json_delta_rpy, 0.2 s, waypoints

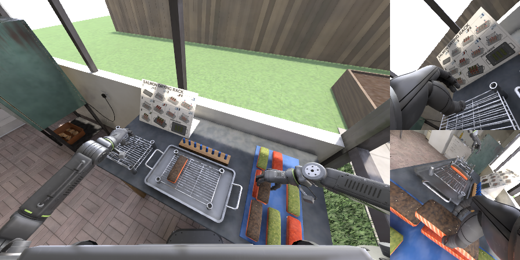R 331 -320 82, -6 8 -99, 42 91 5, 42, tips 13 10 105, 20 65 105, 5 65 105, -8 34 50, -18 33 44. L 529 331 175, 39 -1 -92, -91 14 -39, 27, tips 13 -20 104, 20 -59 105, 6 -59 105, -8 -33 56, -18 -33 50. Base. Head 0 49. Camera 130 -1 699, 66 0 -75, 0 -100 0

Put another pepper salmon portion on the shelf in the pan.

{"right": {"position": {"x": 11.7, "y": 109.7, "z": 7.9}, "rotation": {"roll": 0.4, "pitch": -0.1, "yaw": 0.0}, "grip": 0.35, "thumb": {"thumb_x": 0.9, "thumb_y": 14.5, "thumb_z": -1.9}, "index": {"index_x": -0.5, "index_y": -6.9, "index_z": -0.9}, "middle": {"middle_x": 0.2, "middle_y": -7.8, "middle_z": -2.0}, "ring": {"ring_x": 0.0, "ring_y": 0.5, "ring_z": -1.5}, "little": {"little_x": 0.0, "little_y": 1.0, "little_z": -1.2}}, "left": {"position": {"x": -0.1, "y": 0.4, "z": -0.1}, "rotation": {"roll": 0.1, "pitch": -0.2, "yaw": 0.1}, "thumb": {"thumb_x": -0.1, "thumb_y": -0.8, "thumb_z": 0.0}, "index": {"index_x": 0.0, "index_y": -0.6, "index_z": 0.0}, "middle": {"middle_x": -0.1, "middle_y": -0.6, "middle_z": 0.0}, "little": {"little_x": 0.2, "little_y": 0.0, "little_z": 0.1}}, "base": {"forward": 0.1, "left": -0.7, "turn_left": 0.1}}
